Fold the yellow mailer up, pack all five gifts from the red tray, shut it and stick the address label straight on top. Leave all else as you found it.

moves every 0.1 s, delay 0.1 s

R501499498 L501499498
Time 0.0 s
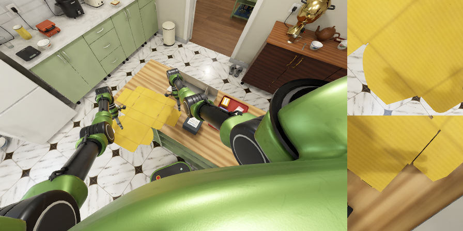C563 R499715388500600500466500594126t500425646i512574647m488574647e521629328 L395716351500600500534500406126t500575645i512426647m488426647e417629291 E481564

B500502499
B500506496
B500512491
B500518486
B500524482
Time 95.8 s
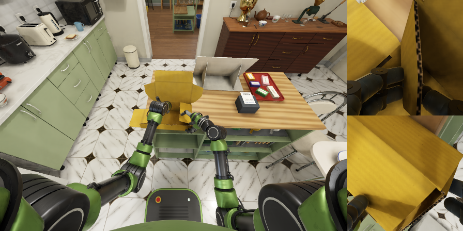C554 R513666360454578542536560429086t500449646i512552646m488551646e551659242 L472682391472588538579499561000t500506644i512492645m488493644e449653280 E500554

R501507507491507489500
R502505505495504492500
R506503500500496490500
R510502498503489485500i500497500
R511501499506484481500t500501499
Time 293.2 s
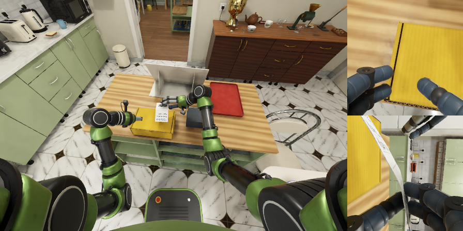C554 R477643373401515500485402488000t500494645i512505647m488508646e544647292 L439646352498581559600508494029t500523645i512477646m488477646e437658258 E500554

R464496486 L504496503501506505500
R480498492501501500500t500513493m500488494
hold
hold
hold
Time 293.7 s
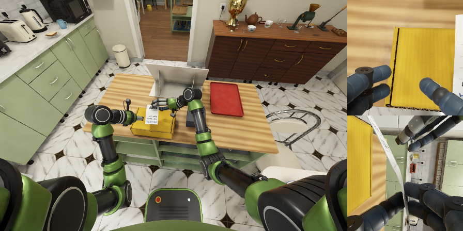C554 R466642369401516501484402486000t500494645i512505647m488507646e539648289 L440645354497580560598513487031t500525645i512476646m488476646e437657261 E500554

R499506503502500500500 L514502496
R498512507503500500500 L527505494
R498517508504500499500 L537508493
R499518506504500499500 L539511493
R500517503504500499500 L537514494
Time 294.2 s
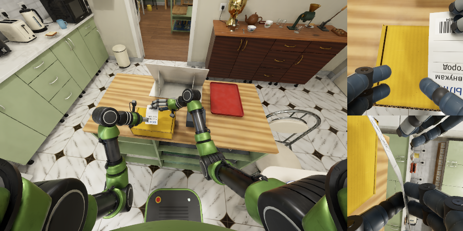C554 R465646372401516501484403483000t500494645i512505647m488507646e539648289 L448647352497580559598513487031t500525645i512476646m488476646e438658259 E500554

R500516500504500499500 L534517496
R500515498504500500500 L531522497
R500513496503500500500 L528526498
R500509497 L519525499
L511521500
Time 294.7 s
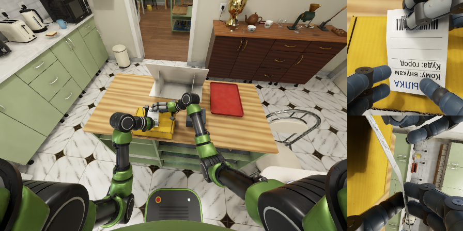C554 R465652372401517502483404479000t500494645i512505647m488507646e539649287 L460654351497580559598513487031t500525645i512476646m488476646e440658251 E500554

L504516500
L501512500
L500510499
L500508499
L500508499
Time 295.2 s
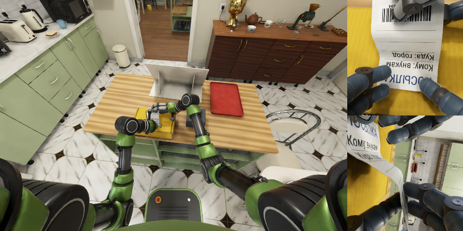C554 R465653372401517502483404478000t500494645i512505646m488508646e539649286 L462661352497580560598513487031t500524645i512476646m488476646e440659247 E500554

L500507499
L500506499t500501501
L500505499
Lt500502501
Rt500512495i500492496m500490495 Lt500503501
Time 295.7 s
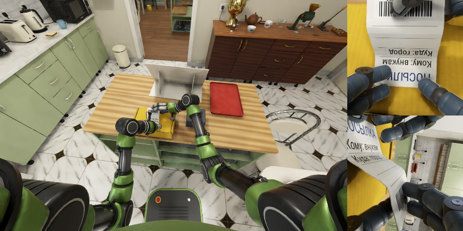C554 R465653372401517502483404478000t500494645i512505646m488508646e539649286 L463663352498580560598512487029t500523645i512476646m488476646e440659246 E500554

Rt500509496i500494497m500491496
Lt500504501
hold
Lt500505501
Rt500507497i500495498m500493497 Lt500505502
Rt500502499i500498499m500498499 L500504501
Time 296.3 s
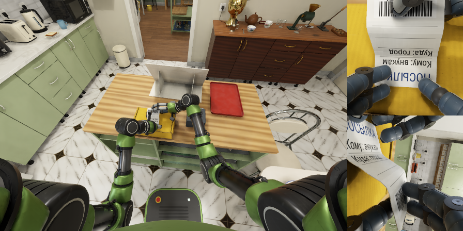C554 R465653372401517502483404478000t500493645i512505646m488508646e539649286 L463663352498580560598512487030t500523645i512476646m488476646e440659246 E500554

Rt500499500i500501500m500501500 L500504503t500506502
R500498503t500498500i500503500m500502500 L501504505t500506502
R501497507t500497500i500504500m500503500 L501503507
R502497512t500497499i500505500m500504499
R502496515t500488499i500514500m500513500 Lt500506502
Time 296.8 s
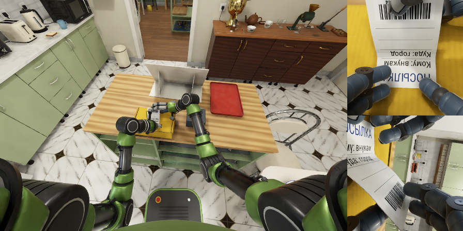C554 R465653373401517502483404478003t500489646i512507646m488511646e539649287 L463663354498580560598512487031t500525645i512476646m488476646e440659248 E500554

R502496520t500484499i500515500
R502496524499500500500t500484500m500509501
R508493524t500489499
R516489521
R527482516 Lt500503500
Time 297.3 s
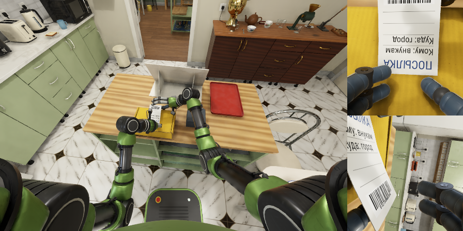C554 R466651382401516502484404479035t500471645i512522646m488522646e538645294 L463663354498580560598512487033t500526646i512476646m488476646e440659248 E500554

R537473511t500500501
R547467505t500502501 Lt500502500
R551464501t500504501
R540473498t500505500
R523484498t500505500 Lt500502501
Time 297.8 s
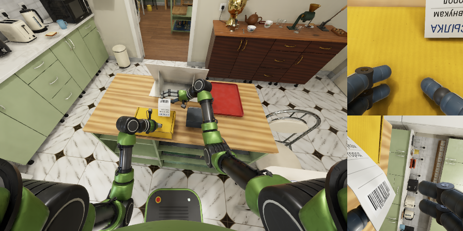C554 R480641385401517502483404479035t500471645i512523646m488522647e543642299 L463663354498580560598512487033t500526646i512476646m488476646e440659248 E500554

hold
Rt500503500 Lt500502501
hold
hold
Lt500501500
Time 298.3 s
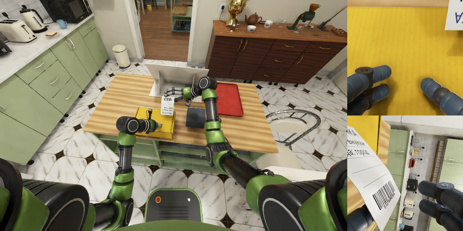C554 R486637385401517502483404479029t500476645i512523646m488522647e545642300 L463663354498580560598512487032t500526646i512476646m488476646e440659248 E500554

Ri500499500m500498500
Rt500499500i500496500m500495500 L499497500
L499487499t500501501
Ri500496500m500495500 L492478499
Ri500496500m500495500 L481470499t500499500
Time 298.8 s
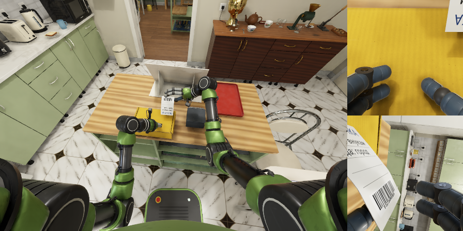C554 R486637385401517502483404479026t500476645i512520646m488519647e545642300 L463661354498580560598513487033t500527646i512476646m488476646e440659248 E500554

Ri500496500m500495500 L460467499
Ri500496500m500495500 L439467498t500498499
R491501493499500500500i500496500m500495500 L441473498
R479503485498500500500i500496500m500495500 L460484498500499501500
R470505478497500500500i500496500m500495500
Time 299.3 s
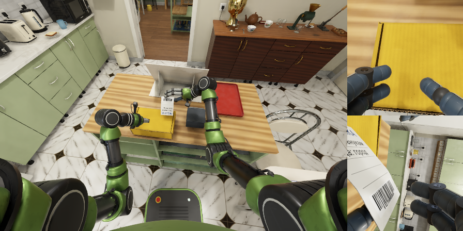C554 R486637384401517502483404479021t500476645i512515646m488513647e545642299 L447650353498580560598512487032t500525645i512476646m488476646e438658256 E500554

R467505475497500501500i500496500m500495500
R467506475497500501500i500496500m500495500
R468508476497500501500i500496500m500496500
R470509477i500496500m500497500
R471509478498500500500i500496500
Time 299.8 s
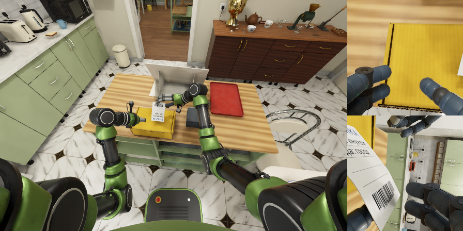C554 R472640375401516501484403484015t500476645i512509646m488505647e541646293 L442649353496580560598513488031t500525645i512476646m488476646e438658258 E500554

R478507483498500500500i500496500
R487504489t500502500i500499500m500498499
Rt500508498i500496498m500494497
Rt500513496i500493496m500490495
Rt500514495i500491495m500489495
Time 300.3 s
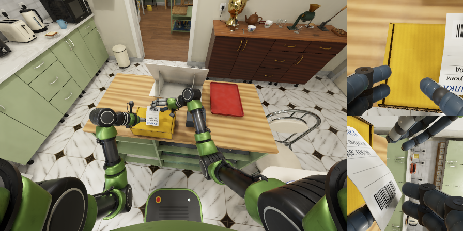C554 R465643370401516501484402486010t500477645i512505646m488503646e539648289 L442649353496580560598513488031t500525645i512476646m488476646e438658258 E500554

Rt500511496i500492496m500491496
Rt500504499i500497500m500496499
R500503497501500500500m500495499 L507499497500500501500
R500509494503500500500t500504499 L516500495500501502500
R500514493504500500500t500506499i500496499m500494498 L524501494500501503500
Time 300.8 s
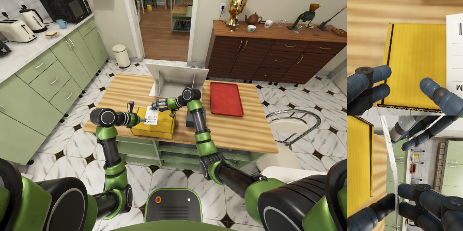C554 R465643369401516501484402486000t500485643i512500644m488497644e539648289 L443649353496580560598514488031t500525645i512476646m488476646e438658258 E500554

R501517494504500500500t500507498i500496498 L527502493501501504500
R501516496504500500500 L527503493
R500516499t500508497i500495498m500493497 L526504494501500502500
R500515501503500499500 L525507495
R501514503503500499500i500495498 L524509497
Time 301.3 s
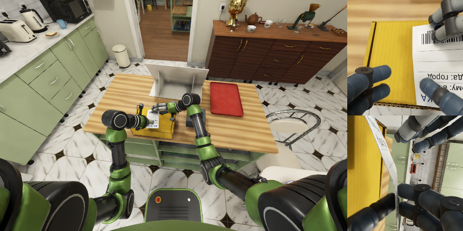C554 R465650368401516502484403481000t500485644i512499644m488497645e539650285 L453650351493580560598518487031t500525645i512476646m488476646e440658254 E500554

R501510503t500509497i500494498m500493496 L523514498
Rm500492496 L522517498
Ri500494497 L517515498500500500500
Rt500510496
Ri500493496m500492495 L505504499
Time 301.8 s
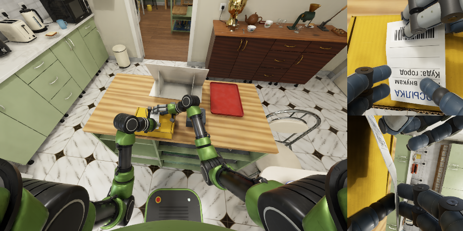C554 R465653369401517502483404479000t500485644i512499645m488497645e540650284 L461655351493580560598518488031t500525645i512476646m488476646e440659250 E500554

Rt500511496m500491495
hold
hold
R500499499501502500500m500490495 L500505501500500496500
R500499498501504500500i500493496 L499510504499500492500
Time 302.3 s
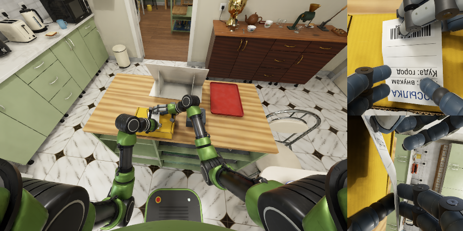C554 R465653369401517502483404479000t500485644i512498644m488497645e540650284 L463656351493580560598518487031t500525645i512476646m488476646e440659250 E500554

L499514504499500491500
L500513504499500492500
L500512502
L500510502
L500509500
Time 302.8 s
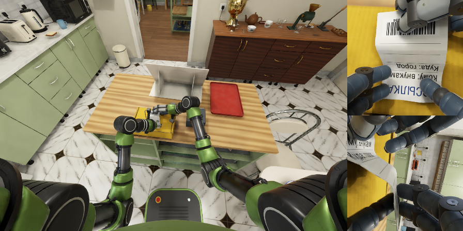C554 R465653369402517505482404478000t500485644i512498644m488497645e540651283 L463661352501581559599509487031t500525645i512476646m488476646e440659248 E500554

L500507499
L500506499
Rt500509496i500498499m500491494 Lt500501501
Rt500507498i500500501m500492496 L501505499
Lm500499501
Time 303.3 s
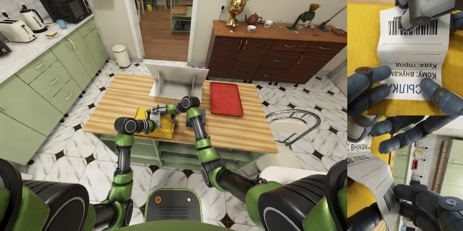C554 R465653369402517506482404478000t500486644i512496643m488497645e540651283 L462663353501580559599508487031t500525645i512476646m488476646e440659247 E500554

Rm500493496 Lm500499502
Ri500498499
Ri500496498 Lt500501500
hold
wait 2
R500501500
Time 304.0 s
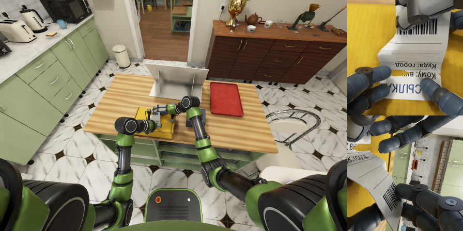C554 R465653370402517505482404478000t500487644i512498644m488496645e540651283 L463663353501580559599509487032t500525646i512476646m488476646e440659247 E500554

hold
hold
Lm500500502
Rt500507497i500495497m500492495
Rt500508497i500493497m500491495
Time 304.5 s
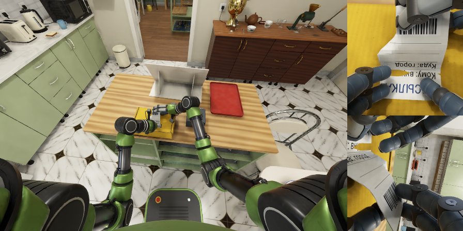C554 R465653370402517505482404478000t500487644i512498644m488496645e540651283 L463663353500580559599509487032t500525646i512476646m488476646e440659247 E500554

Rt500510496i500492496m500490494 L500505499m500499502
hold
Rt500505498i500496498m500495497
Rt500499500i500500499m500499500
Rt500498500i500502500m500502500
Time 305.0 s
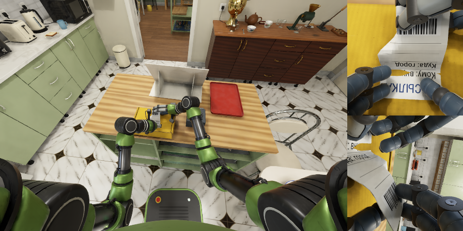C554 R465653370402517505482404478000t500488643i512498644m488496645e540651283 L463663353500580559599509487032t500525646i512476646m488476647e440659247 E500554

Rt500497500i500503500m500503500
Rt500496500i500504500m500505500
Rt500490501i500513501m500515501
Rt500482502i500521502m500526501
Rt500480501i500519502m500523501 Lm500498501
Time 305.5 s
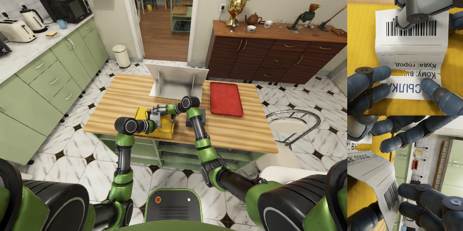C554 R465653370402517505482404478002t500483644i512503644m488501645e540651283 L463663353500580559599509487032t500525646i512476646m488476647e440659247 E500554

Rt500483500i500514501m500515501
Rt500488500
hold
Rt500496501
R501501502t500498500
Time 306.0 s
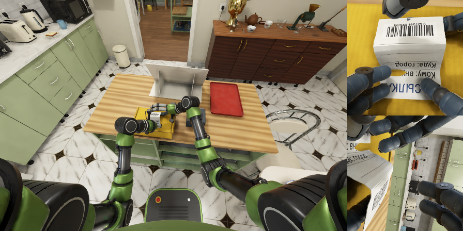C554 R465653370402517506482404478042t500463645i512522646m488523646e540651283 L463663353501580560599509487032t500525646i512476646m488476647e440659247 E500554

R502500505499498501500t500500501
R502498509499497501500t500502500
R502497514499497501500t500503500
R502497519t500504500
R501497523t500504500
